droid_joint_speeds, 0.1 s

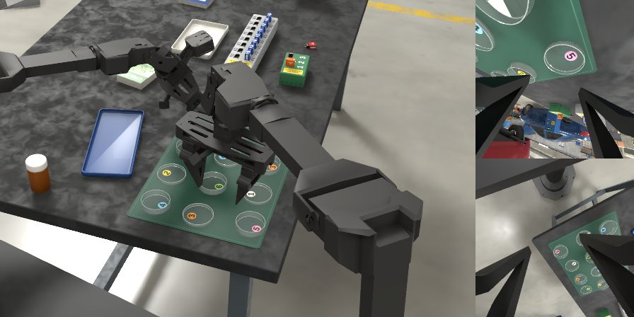R joints 52 13 82 1 83 54, 320 -127 188, 1 4 -100, 3 100 4, 66. L joints 30 57 40 5 45 -4, 663 103 53, 50 -36 -79, 54 84 -4, 66. Camera -355 -474 873, 70 33 -64, 46 -88 5

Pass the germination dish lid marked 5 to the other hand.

[0.00, 0.00, 0.00, 0.00, 0.00, 0.00, 0.00, 0.02, 0.00, 0.22, -0.17, -0.22, 0.12, 0.00]
